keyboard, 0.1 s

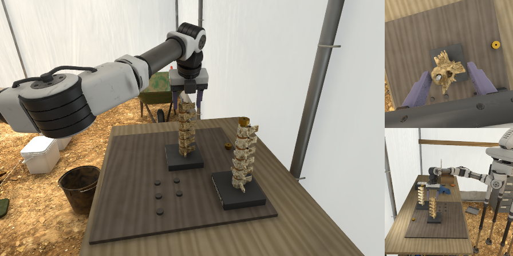R -17 279 731, -6 94 34, 98 0 17, 64. Base. Camera 502, 0 45 89, 100 0 0

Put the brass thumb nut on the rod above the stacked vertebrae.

> d3 r14 s6 x24
